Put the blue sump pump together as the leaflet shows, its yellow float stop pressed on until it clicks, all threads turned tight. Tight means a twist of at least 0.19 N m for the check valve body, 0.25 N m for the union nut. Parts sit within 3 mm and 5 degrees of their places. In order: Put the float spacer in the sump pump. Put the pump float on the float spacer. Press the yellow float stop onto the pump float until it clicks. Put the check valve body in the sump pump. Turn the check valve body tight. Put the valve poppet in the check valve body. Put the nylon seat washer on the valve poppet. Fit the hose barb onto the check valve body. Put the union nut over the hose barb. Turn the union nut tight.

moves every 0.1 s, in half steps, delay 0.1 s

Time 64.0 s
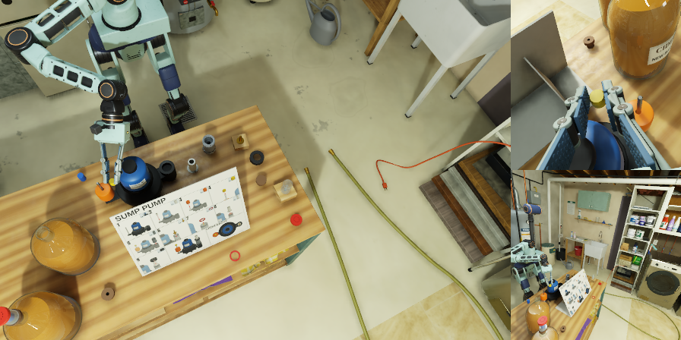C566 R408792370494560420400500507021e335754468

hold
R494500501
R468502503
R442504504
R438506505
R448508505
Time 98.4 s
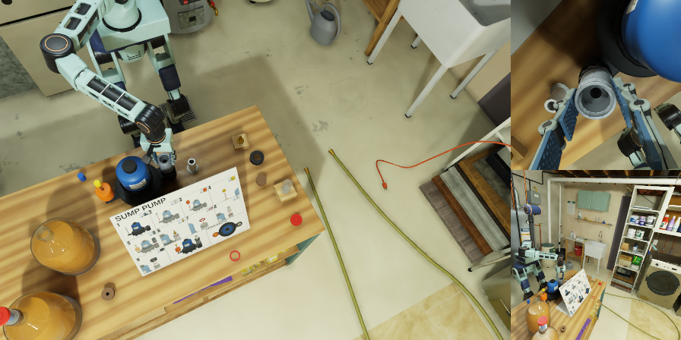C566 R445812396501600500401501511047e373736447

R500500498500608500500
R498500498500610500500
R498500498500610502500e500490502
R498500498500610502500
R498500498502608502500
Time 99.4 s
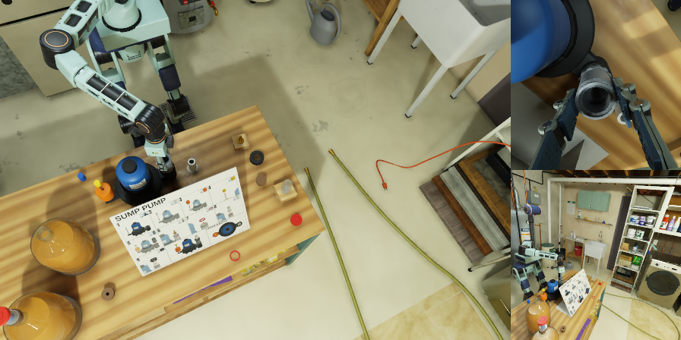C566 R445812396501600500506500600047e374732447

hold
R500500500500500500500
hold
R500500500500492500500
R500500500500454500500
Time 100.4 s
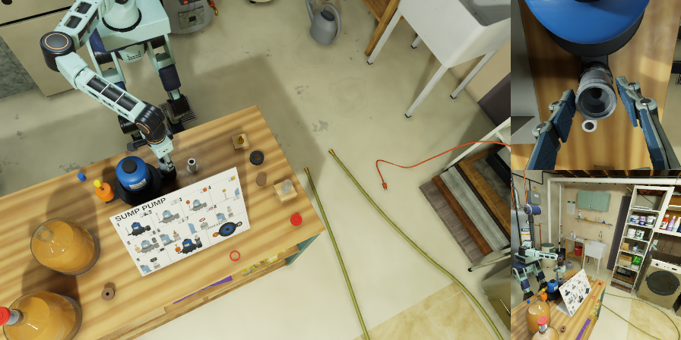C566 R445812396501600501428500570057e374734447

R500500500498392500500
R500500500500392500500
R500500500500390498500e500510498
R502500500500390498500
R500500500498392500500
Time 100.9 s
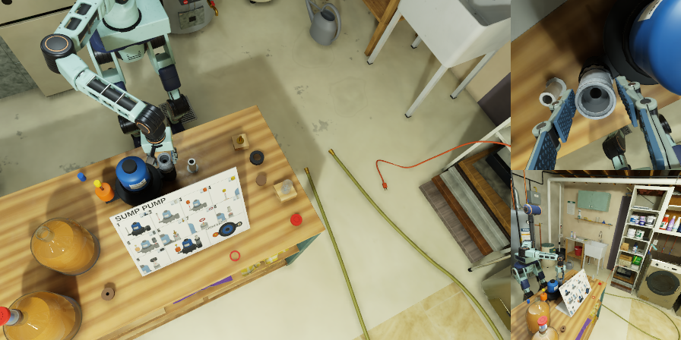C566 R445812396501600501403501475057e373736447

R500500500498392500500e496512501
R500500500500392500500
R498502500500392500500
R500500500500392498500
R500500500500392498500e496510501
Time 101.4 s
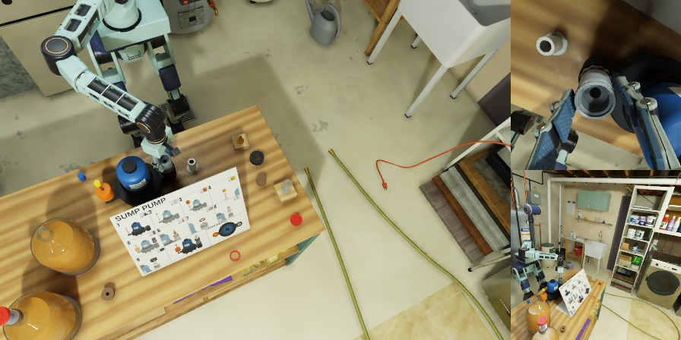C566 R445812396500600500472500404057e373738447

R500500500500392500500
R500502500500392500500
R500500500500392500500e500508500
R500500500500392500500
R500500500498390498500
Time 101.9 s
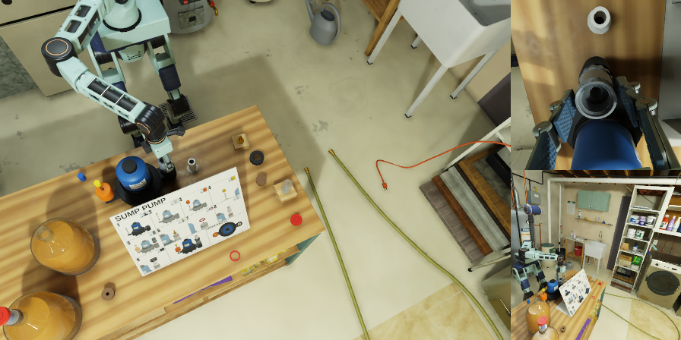C566 R445812396500600501567500426057e373740446

R500498500498392498500e496504501
R500498500500392500500
R502500500500392500500
R500502500500390500500e500508500
R498500500500400500500
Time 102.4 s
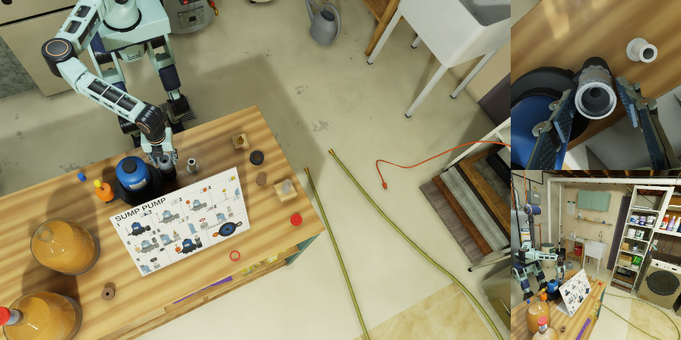C566 R445812396501600500598499519057e373740446

R500500500500438500500
R502500500500478500500
hold
R500500500500500500486
hold
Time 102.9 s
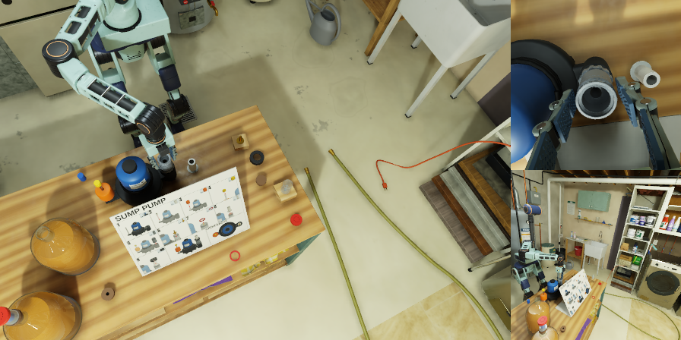C566 R445812396500600501584499555057e373741446

hold
hold
R500500500500508500500
R500500500500546500500
R500500500500586500496e498502500
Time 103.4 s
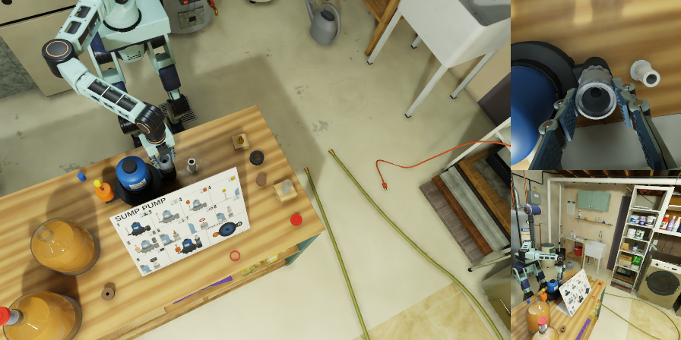C566 R445812396501600500587499549046e373741446

R500500498500604502500
R500500498500606502500
R500500498500608502500e502500500
R500500500500608502500
R500500500500608502500
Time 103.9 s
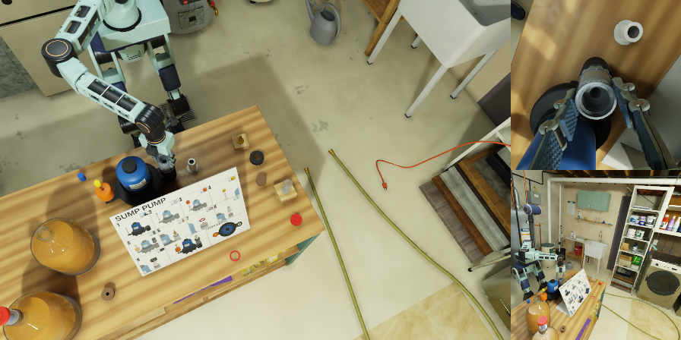C566 R445812396501600500589499455046e373741446

R500500498500608502500
R500500498502608502500e504498499
R500500498502606502500
R500500498502608502500
R500500500500608502500e504494499
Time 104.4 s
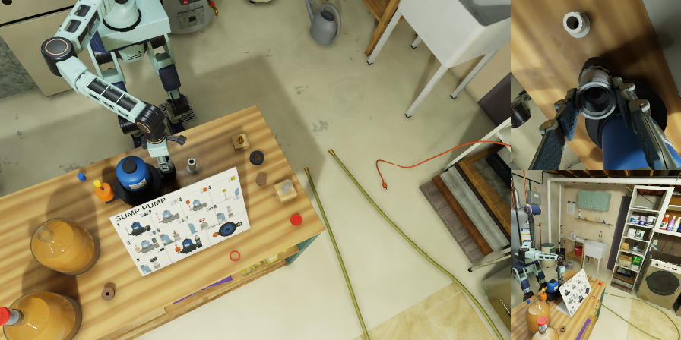C566 R445812396501600500510500400046e373739447

R500500500500608500500
R500500498500608500500
R500500498502608500500e502494500
R500500498502606500500
R500500498500606500500e500498500
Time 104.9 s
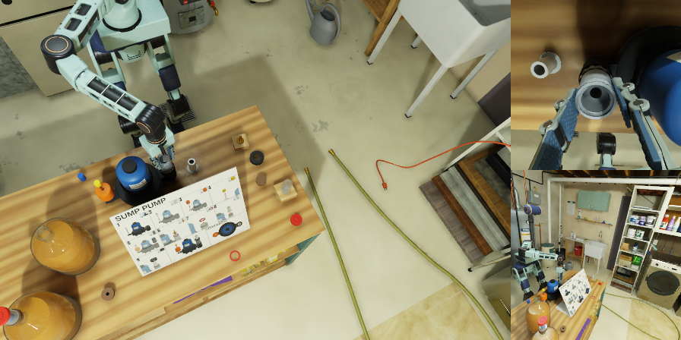C566 R445812396500600500420500440046e373737447

R500500500500608500500
R500500498500608500500
R500500498500608500500e502494500
R500500498502608500500
R500500498502608500500
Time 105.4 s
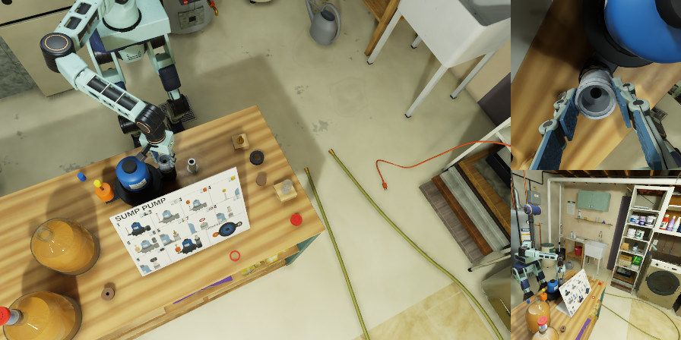C566 R445812396501600500407501536046e373736447

R500500498500608502500e504494499
R500500500500604502500
R500500498502586502500
R500500498502568502500
R500500500502558500500
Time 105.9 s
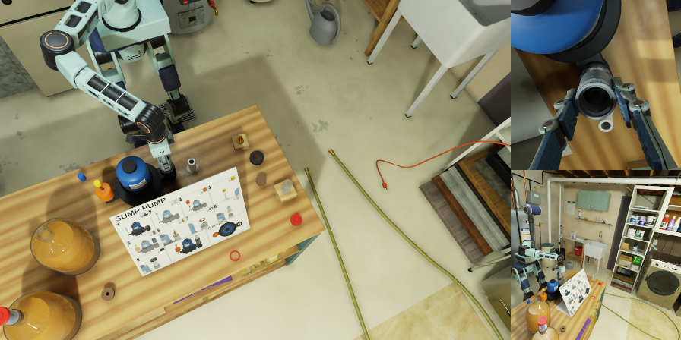C566 R445813396501600500470500595046e374733447

R500500500500552500500e500500500
R500500500500534500500
hold
hold
R498500498500504500510
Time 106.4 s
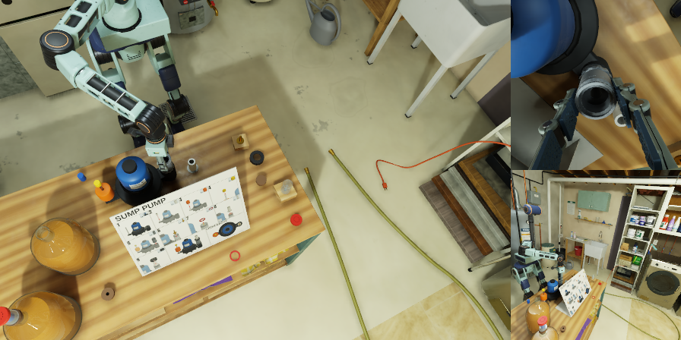C566 R445813396501600500499500600046e374733447

hold
hold
hold
R502500502500494500500
R502500502500468500500
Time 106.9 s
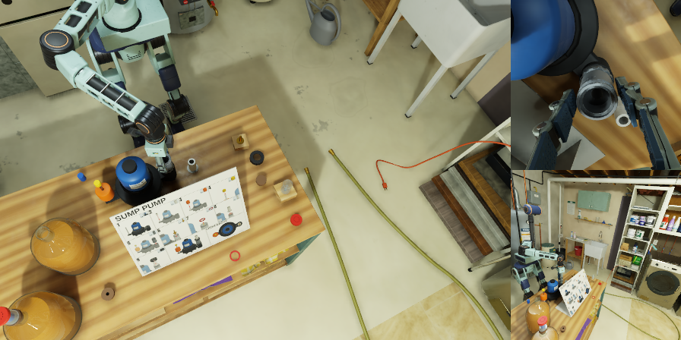C566 R445813396501600500500500600057e374733447

R500500500500440500500
R500500500500428500500
R500500500500426500500e500512498
R500500500500426500500
R500500500500430500500
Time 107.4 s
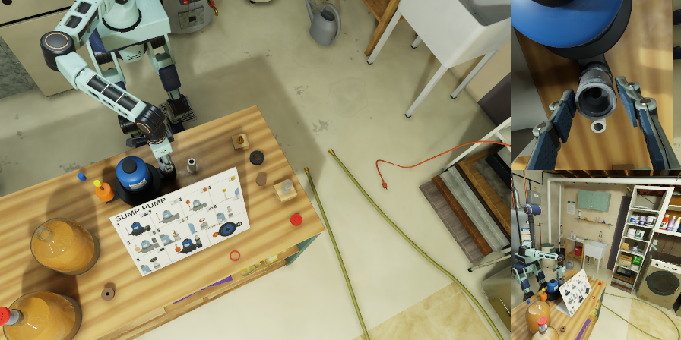C566 R445812396500600500445500583057e374734447

R500500500500456500500
hold
hold
hold
R500462500500500500503
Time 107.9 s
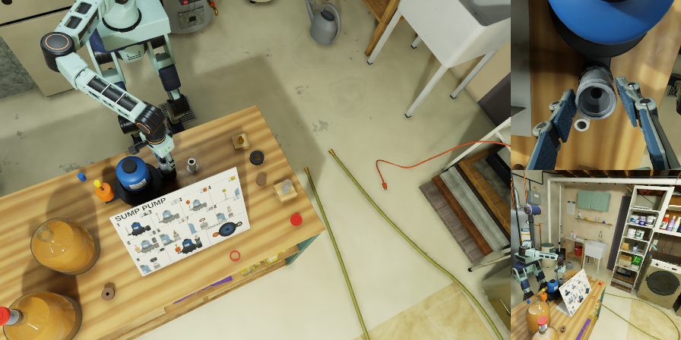C566 R445812396500600501425500566057e374734447

R503424506498498500500e497464507
R512408527492488503500e493452511
R525412547487478506500e498444512
R533414558485472506500
R536416566485470508500
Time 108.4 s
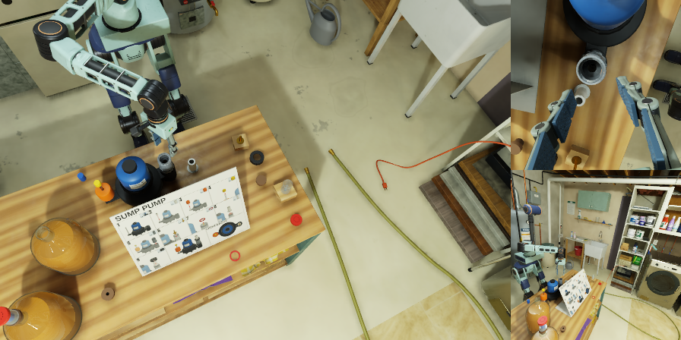C566 R449792403498600493418503557060e373724449

R534418566483470508500
R536418566483470508500e513442518
R538418565483468508500e517448518
R539424563485468508500e523450519
R541432561483466508500e527452518
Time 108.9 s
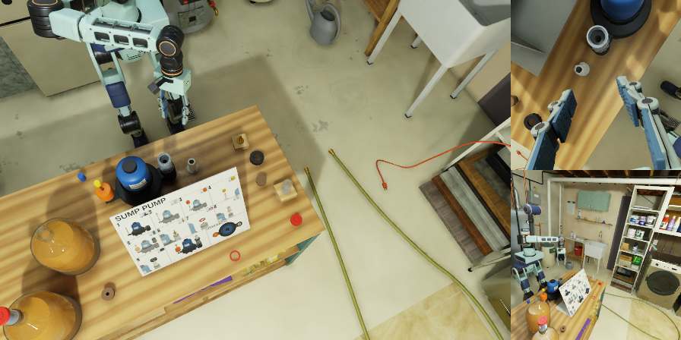C566 R459770421495597475405503530060e375707454

R543440559483468508496e529456518
R553446561484470504500e535460517
R564454568484472502490e542466514
R574472568484472500500e554474508
R582498563484470498495e559484506
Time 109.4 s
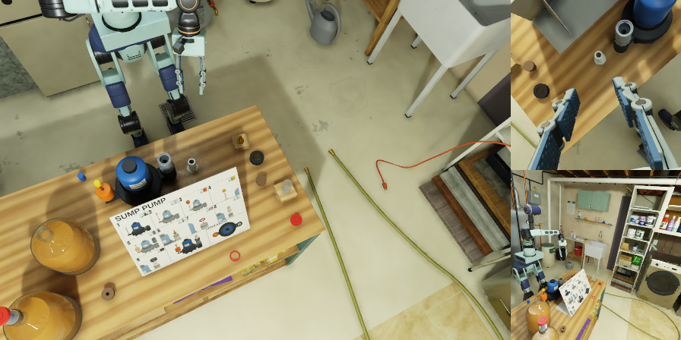C566 R473755439500591458400500501049e384695459

R579532547484468498500e556498498
R571558530481468497500e545514490
R557572514483468492500e524526482
R543580502482466490500e505534477
R533588493484466488500e494544473
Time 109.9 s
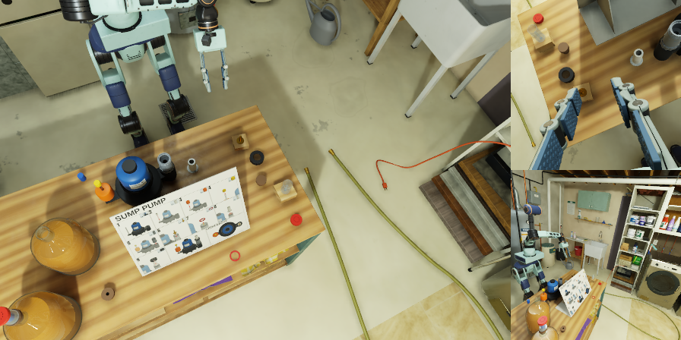C566 R492767448517582445404501472045e398696458

R533598489484466488500e493554469
R530604486484468488500e495562468
R528608486484468488500e497572468
R528608486484468490500e495580466
R526606486484468490500
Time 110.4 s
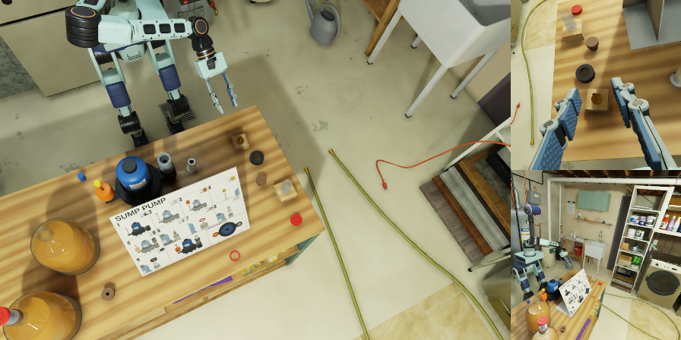C566 R501794445541570442417502444045e398710450

R524600486486472490500
R520586487489476492500
R513560490491482493500
R505538493495490497500
R501518496498496498500
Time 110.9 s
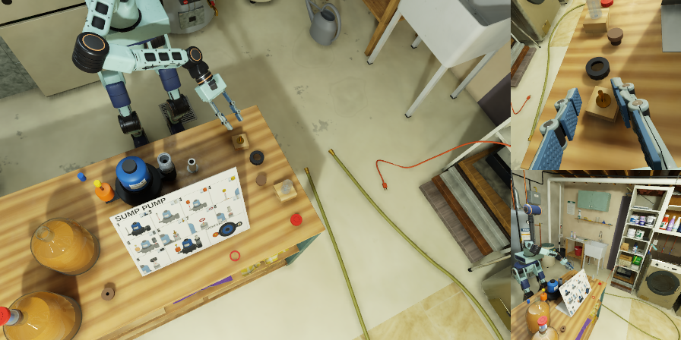C566 R507816442558560445432500427045e398730445

hold
hold
hold
R516530484500500500489
R532560467500500500488
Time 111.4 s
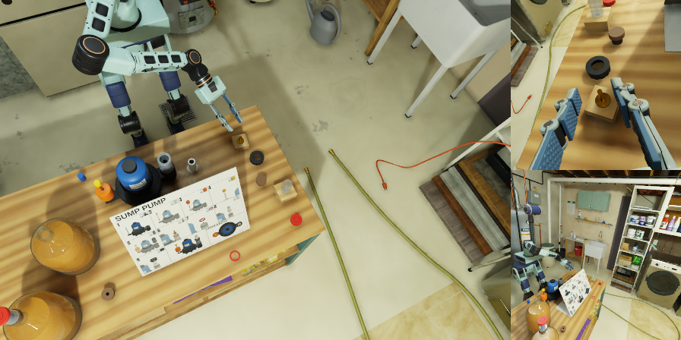C566 R507818441559559446433500426045e397733444

R532562467
R523544479
R511520490
hold
R500500498
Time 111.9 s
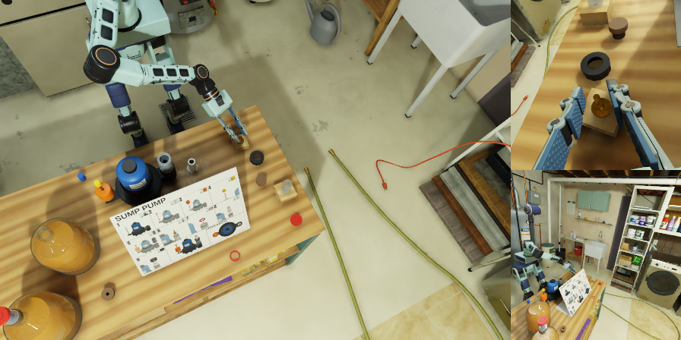C566 R513829435559560446433500426033e403742444

R500500498502500500467
hold
hold
hold
hold
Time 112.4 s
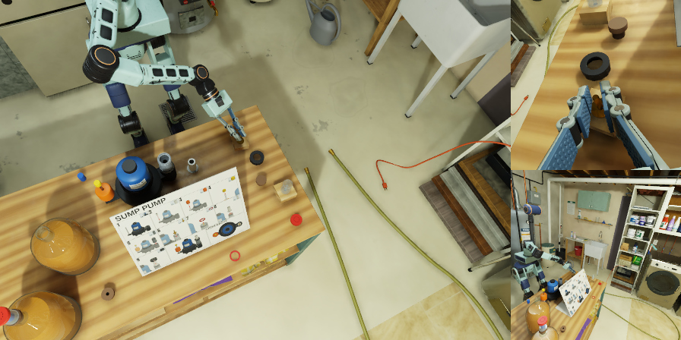C566 R513829435559560446433500426009e402742443

hold
hold
hold
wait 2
R500478500
R500454500
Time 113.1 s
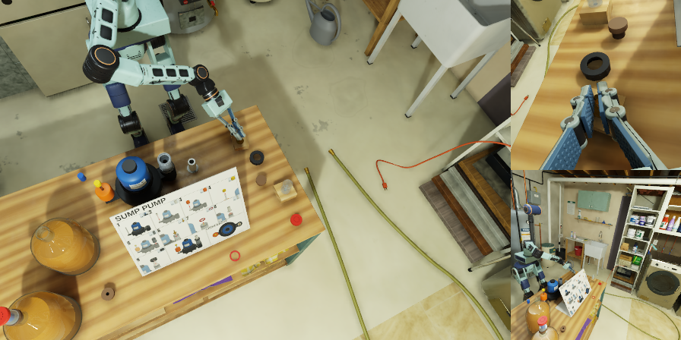C566 R513829435559560446433500426008e402742443

R500438500
R500434502
R500426502
R500418500
R500428500
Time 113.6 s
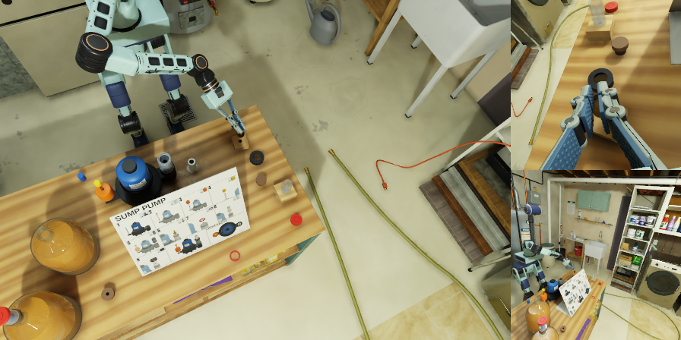C566 R513813435559560446433501426008e400728445

R502442500498500500500e492458511
R502460500
R500476498
hold
R500498500
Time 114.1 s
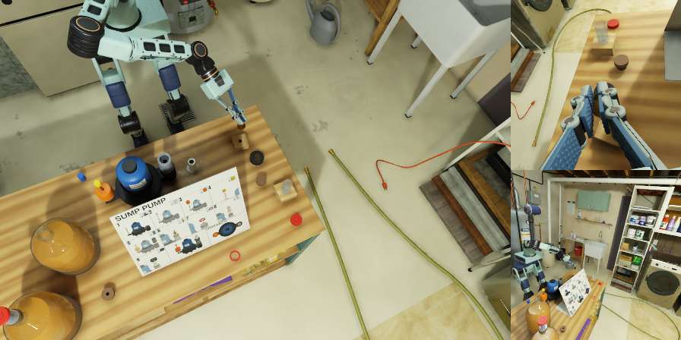C566 R513799435559560446433500426008e398717448

hold
hold
Re507486505
Re518458516
Re525444523
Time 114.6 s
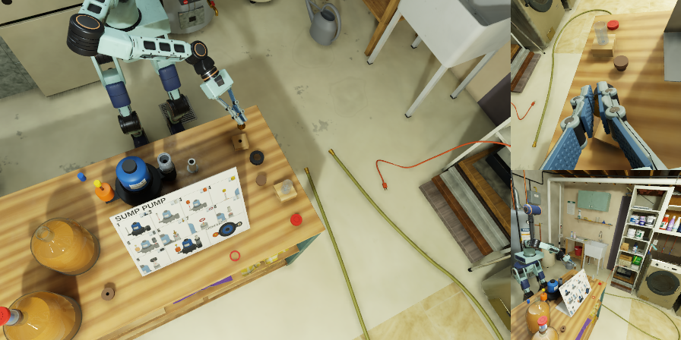C566 R513799435559560446433500426008e398716448

Re530440528
Re533440532
Re531448530
hold
hold
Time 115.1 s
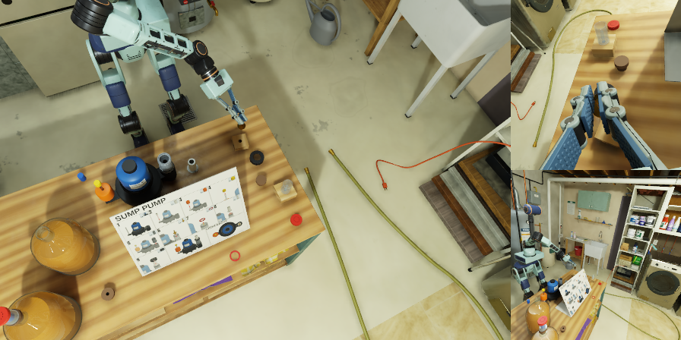C566 R513799435559560446433500426008e406701455

hold
hold
R465492479500510500500
R427486456500520500500
R412482448500522500500
R414484448500524500500
